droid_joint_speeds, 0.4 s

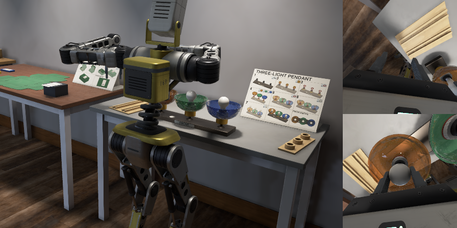R joints 97 -20 -93 72 -83 88 -66, 333 187 167, 0 0 -100, -38 -93 0, 53. L joints 100 109 -87 121 94 -103 -131, 250 469 197, 0 0 -100, 60 -80 0, 66. Torso joints 402. Base. Camera -1179 -831 599, 81 51 -30, 54 -84 5

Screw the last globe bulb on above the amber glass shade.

[0.06, -0.01, -0.06, 0.00, 0.09, -0.06, 2.10, 0.55, 0.00, 0.00, 0.00, 0.00, 0.00, 0.00, 0.00, 0.40, 0.000, 0.000, 0.000, 0.000]
